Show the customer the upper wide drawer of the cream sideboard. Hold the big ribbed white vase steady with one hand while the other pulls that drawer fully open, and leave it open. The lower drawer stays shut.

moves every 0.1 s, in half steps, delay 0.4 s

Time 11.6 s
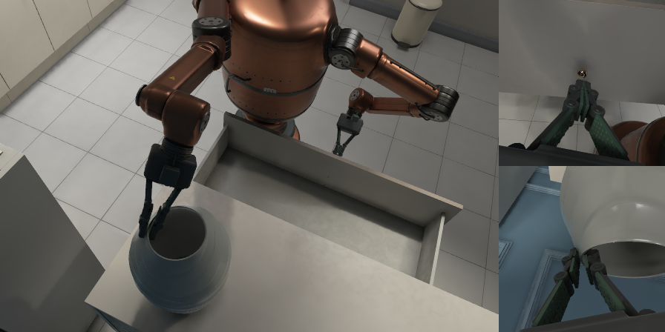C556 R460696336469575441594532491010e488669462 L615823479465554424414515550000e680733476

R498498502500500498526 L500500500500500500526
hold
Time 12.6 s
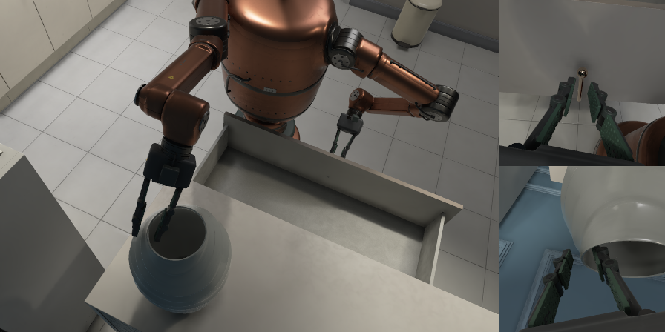C556 R459696336469575441594532492036e485669462 L615823479465554424414515550026e680733476

R518436536498500500540 L513486530500500500539
R528402554 L521480545
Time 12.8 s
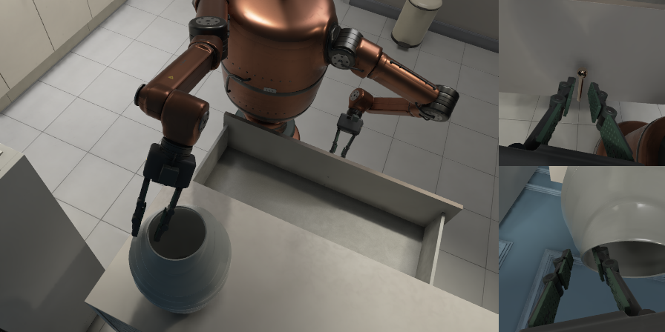C556 R459696336469575441594532492036e485669462 L615823479465554424414515550026e680733476

R533388564500500500540 L524476553500500500540
R533388564500500500539 L524476553500500500536
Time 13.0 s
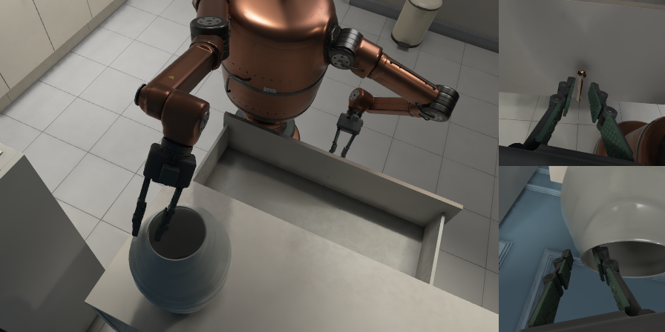C556 R459695337469575441594532492038e486669462 L615823479465554424414515550030e680733476

R524406553 L519480544
R516438534 L511486527
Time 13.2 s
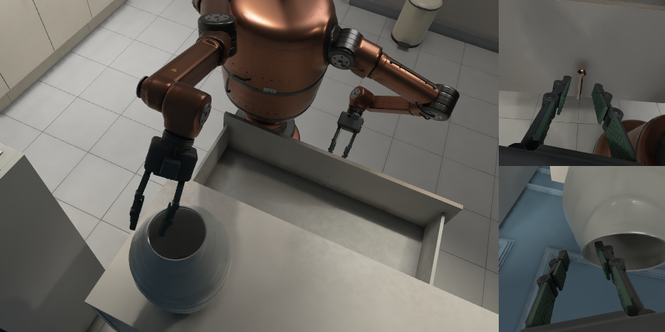C556 R461690339470575441594532492053e492667463 L616822481465555424414515550045e681733477

hold
hold
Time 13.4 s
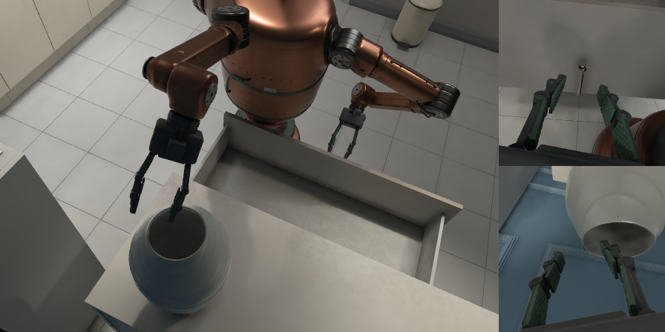C556 R464681344470575441594532492071e499662466 L618820485465555424414515550063e681732479

hold
hold
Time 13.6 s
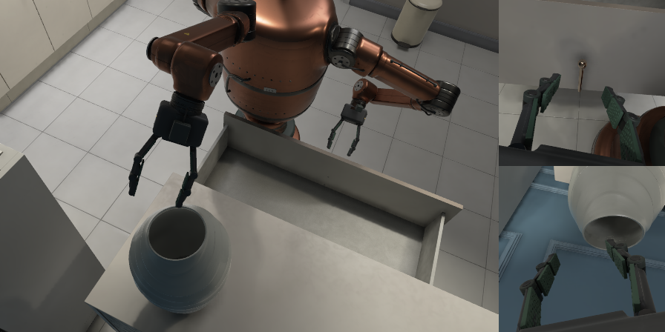C556 R466674348470575441595532492089e503658469 L620818489465555424414515550081e682732480

hold
hold
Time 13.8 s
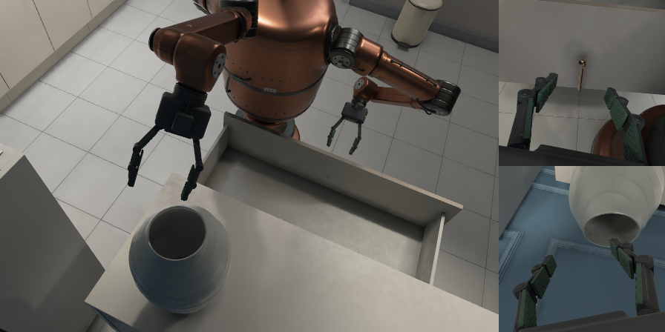C556 R466671350470575441594532492097e505656470 L620818490465555424414515550086e682732481

hold
hold
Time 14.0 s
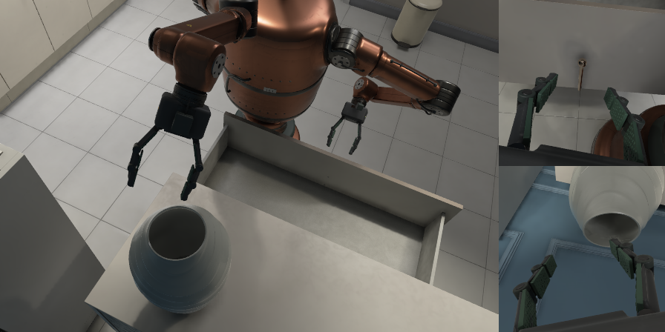C556 R466671349470575441595532492097e504656470 L620818490465555424414515550086e682732481

hold
hold
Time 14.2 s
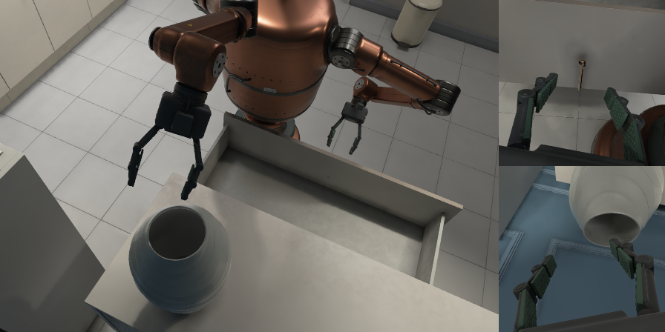C556 R466671350470575441594532492097e504656470 L620818490465555424414515550086e682732481

hold
hold
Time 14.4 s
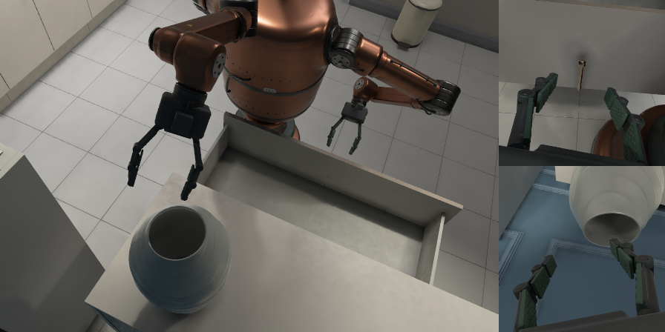C556 R466671349470575441594532492097e504656470 L620818490465555424414515550086e682732481

hold
hold
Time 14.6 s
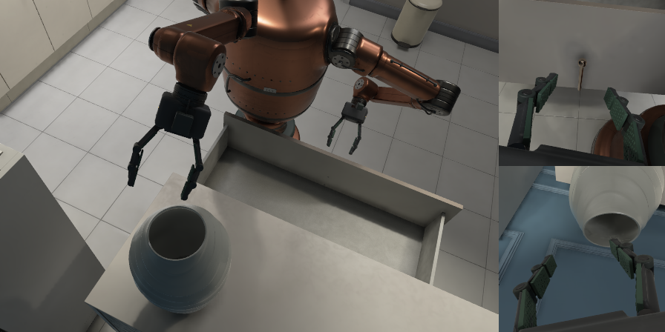C556 R466671350470575441594532492097e504656470 L620818490465555424414515550086e682732481

hold
hold
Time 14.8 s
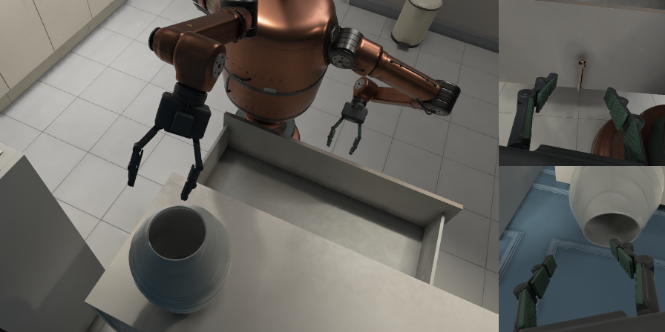C556 R466671350470575441594532492097e504656470 L620818490465555424414515550086e682732481

done
